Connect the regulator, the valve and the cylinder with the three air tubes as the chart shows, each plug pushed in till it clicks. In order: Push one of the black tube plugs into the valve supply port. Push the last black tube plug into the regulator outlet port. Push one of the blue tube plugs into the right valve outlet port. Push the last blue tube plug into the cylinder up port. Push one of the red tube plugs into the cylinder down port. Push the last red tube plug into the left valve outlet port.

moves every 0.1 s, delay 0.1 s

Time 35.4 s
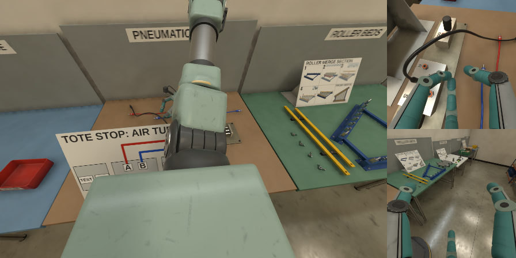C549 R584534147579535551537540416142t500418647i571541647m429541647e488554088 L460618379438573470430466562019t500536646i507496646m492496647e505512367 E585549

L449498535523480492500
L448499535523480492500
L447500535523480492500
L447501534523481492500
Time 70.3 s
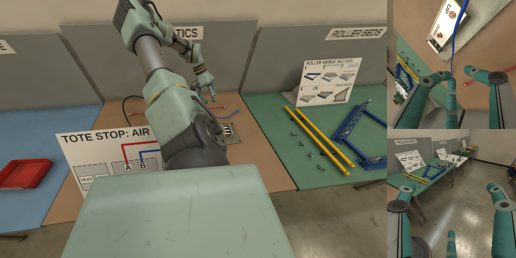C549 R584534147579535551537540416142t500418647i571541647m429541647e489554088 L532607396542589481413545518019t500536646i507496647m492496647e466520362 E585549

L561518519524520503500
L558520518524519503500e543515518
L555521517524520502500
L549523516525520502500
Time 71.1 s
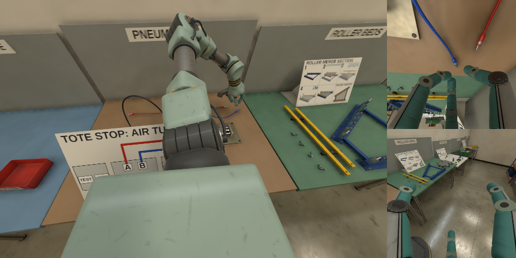C549 R584534147579535551537540416142t500418647i571541647m429541647e489554088 L569625409534592517435510576019t500536646i507496647m492496647e494533374 E585549

L513518505509506501500
L504510502
hold
L498499500
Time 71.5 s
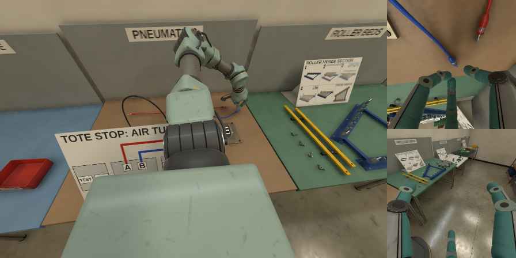C549 R584534147579535551537540416142t500418647i571541647m429541647e488554088 L573630410534591522440504580019t500536646i507496647m492496647e497539375 E585549

hold
hold
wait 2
L498498499
hold
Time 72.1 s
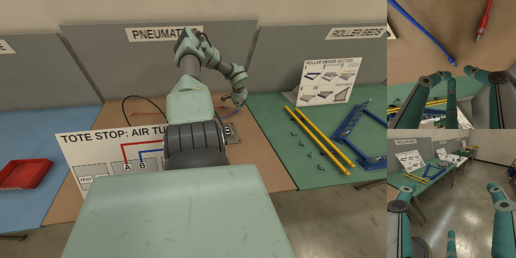C549 R584534147579535551537540416142t500418647i571541647m429541647e489554088 L572630410534591522439504579019t500536646i507496647m492496647e497539375 E585549

L498498499
hold
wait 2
L499503499
L500508499500501500500
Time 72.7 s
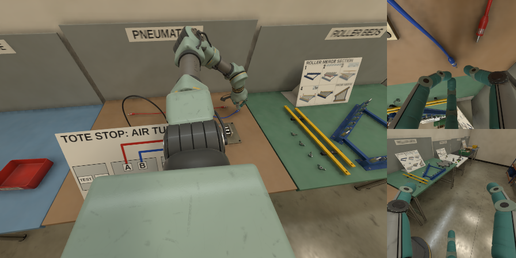C549 R584534147579535551537540416142t500418647i571541647m429541647e489554088 L572630410534591522439504579019t500536646i507496647m492496647e497538375 E585549

L501515499
L502520499500502500500
L501521499
L500519499
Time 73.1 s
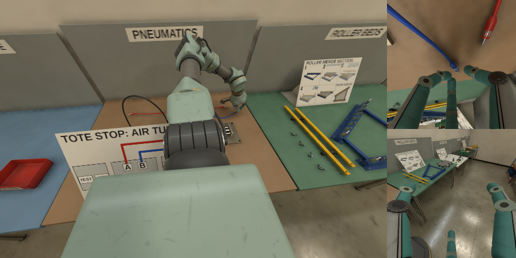C549 R584534147579535551537540416142t500418647i571541647m429541647e489554088 L573637410534592521441504581019t500536646i507496647m492496647e498545376 E585549

L499513499
L499508499
L499503499
hold
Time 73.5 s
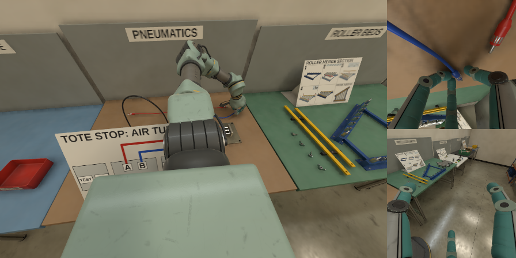C549 R584534147579535551537540416142t500418647i571541647m429541647e489554088 L573641410535591521441504581019t500536646i507496646m492496647e498549376 E585549

hold
hold
Li500500501
Lt500496501i497502501m504502500
L500501500t500496500i497502500
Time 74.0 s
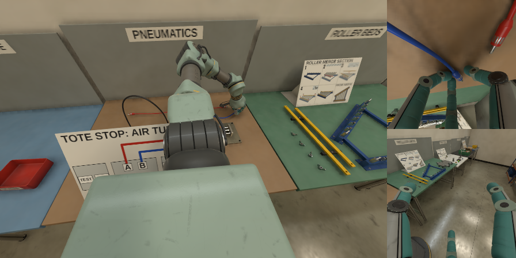C549 R584534147579535551537540416142t500418647i571541647m429541647e489554088 L573641410535591521441504581018t500536646i506496646m492496647e498549376 E585549

L500502500t500495500
Lt500494500
hold
Lt500495500
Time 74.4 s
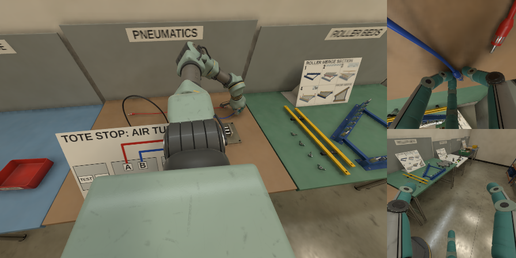C549 R584534147579535551537540416142t500418647i571541647m429541647e489554088 L573641410535591522441503581013t500530647i505498647m492498648e498549376 E585549

L499503500t500495500
Lt500495500
Lt500495500
Lt500496499i495502498m509503496
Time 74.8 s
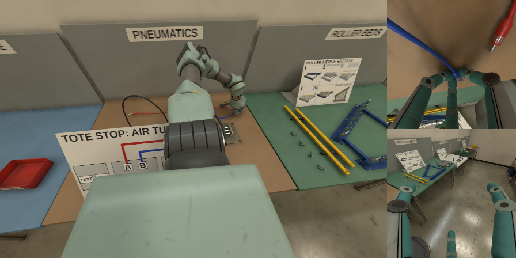C549 R584534147579535551537540416142t500418647i571541647m429541647e489554088 L573641410535591522441503581010t500525647i505498647m492498648e498549376 E585549

Lt500489495i485508490m519509488
Lt500482491i477513481m527514479
Lt500480490i474515478m529515476
hold
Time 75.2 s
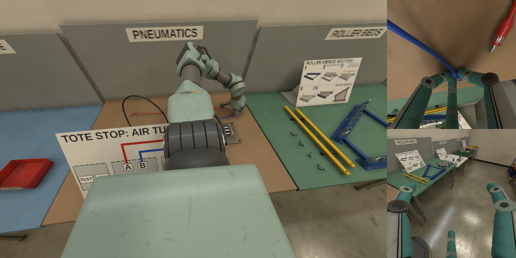C549 R584534147579535551537540416142t500418647i571541647m429541647e489554088 L573642410535591522441503581006t500522645i504498646m494499647e498549376 E585549

Lm529514477
hold
L498494499
L497482498
L494464496497499502500t500484493i477512482m526512480
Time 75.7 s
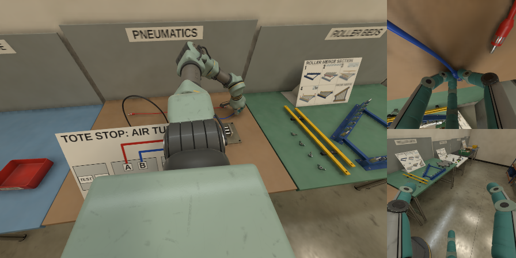C549 R584534147579535551537540416142t500418647i571541647m429541647e489554088 L573640410534591521441503581005t500522645i504499646m494499647e498547376 E585549

L488449491492496506500t500488495i481510487m522510485
L481445485485493510500
L476451479479491513500t500486494i479511485m523511483
L472460476476490515500t500484493i477512483m525512481
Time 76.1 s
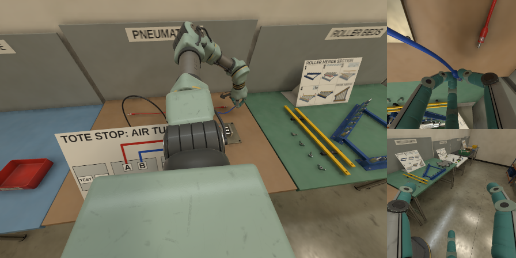C549 R584534147579535551537540416142t500418647i571541647m429541647e489554088 L567622405524597509434509575006t500522645i505499646m494499647e497533374 E585549

L469468474474490516500t500482492i475513480m528513478
L466473472474490516500t500481491i474514479m529514477
L464476470474490516500
L461480468475490517500e501492498
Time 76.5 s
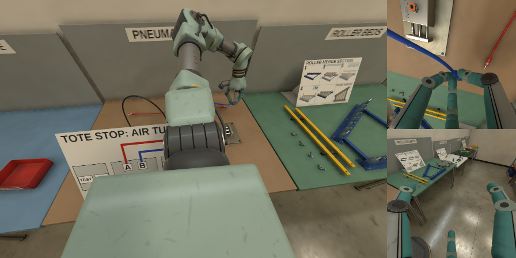C549 R584534147579535551537540416142t500418647i571541647m429541647e489554088 L555612394505598480423517561005t500522645i504499646m494499647e497526372 E585549

L460483467475490517500
L460487467475490517500
L460491468474489516500
L460495469474489517500
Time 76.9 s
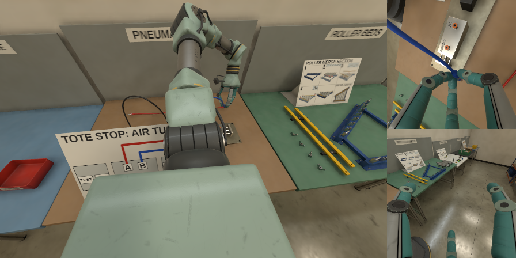C549 R584534147579535551537540416142t500418647i571541647m429541647e488554088 L540607382491586450412517545005t500522645i504499646m494499647e497525372 E585549

L462497471475489517500
L465501473475490517500
L468506475475490516500
L471514478476490515500
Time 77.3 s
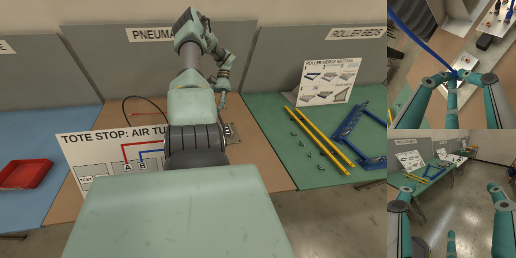C549 R584534147579535551537540416142t500418647i571541647m429541647e488554088 L527607371484563424404509528005t500522645i504499646m494499647e499529373 E585549

L475521480478491514500t500484493i477513482m526512480
L481525485483493511500t500488495i481510487m522510485
L488524491490496507500i481510486
L494517496
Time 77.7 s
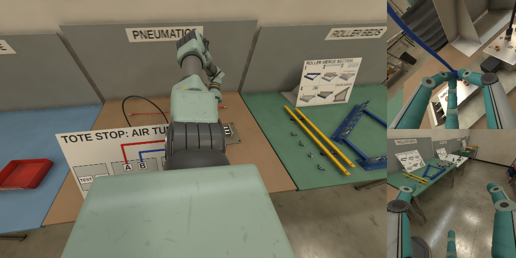C549 R584534147579535551537540416142t500418647i571541647m429541647e488554088 L520615365484542410402500517006t500522646i505498646m494499648e499543375 E585549

L498508497499500501500m522510484
hold
L499499499
hold
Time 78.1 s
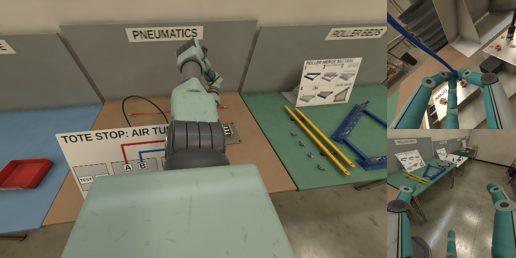C549 R584534147579535551537540416142t500418647i571541647m429541647e489554088 L520617365484540410401500517006t500522646i505498646m494499647e498546376 E585549

hold
hold
hold
hold
L500503499503500499500t500484493i477512483m525512481
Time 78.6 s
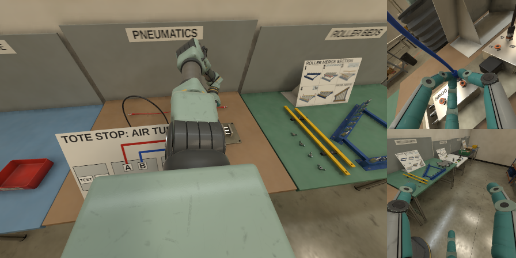C549 R584534147579535551537540416142t500418647i571541647m429541647e489554088 L520617365484540410402500517006t500522646i505498646m494499647e498546376 E585549

L501507499505500498500i477512482m526512480
L501507498i476513482
L501505498
L500503498501500499500
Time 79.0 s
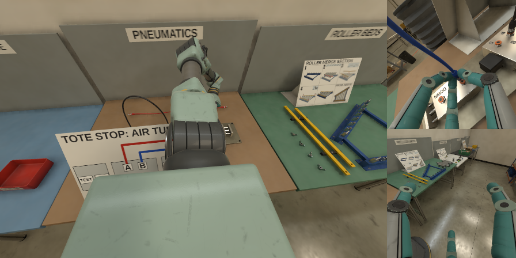C549 R584534147579535551537540416142t500418647i571541647m429541647e489554088 L521620365485544412402500517005t500522646i504499646m494499647e498546376 E585549

L499503499
L499503499t500483492
L499503499
L499503499
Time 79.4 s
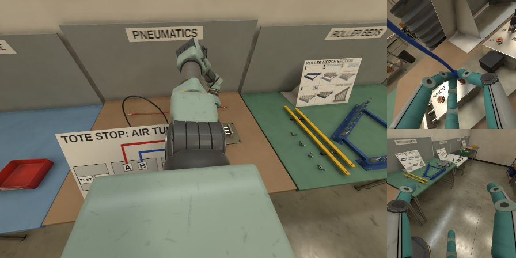C549 R584534147579535551537540416142t500418647i571541647m429541647e489554088 L521622364485545412402501517005t500522646i504499646m494500647e498547376 E585549

L499504499
Lt500482492i475513480m528513478
Lt500480490i472515476m530515475
Lt500477488i470516473m533516471
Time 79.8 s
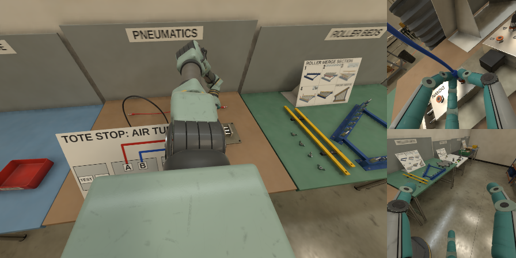C549 R584534147579535551537540416142t500418647i571541647m429541647e489554088 L521623364485545412402501517005t500522645i504498647m494500647e498548376 E585549

Lt500476487i469517471m534517469
hold
hold
L499503500t500477488
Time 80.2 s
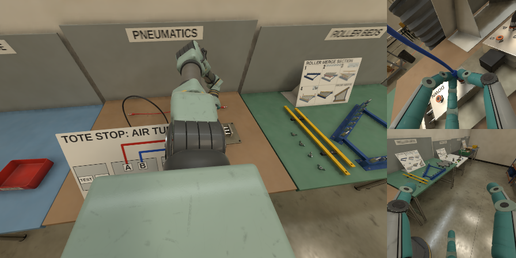C549 R584534147579535551537540416142t500418647i571541647m429541647e489554088 L521623364485545412402501517004t500521645i504498646m495500647e498548376 E585549

L499506500
L499508500
L499509500
L499509501
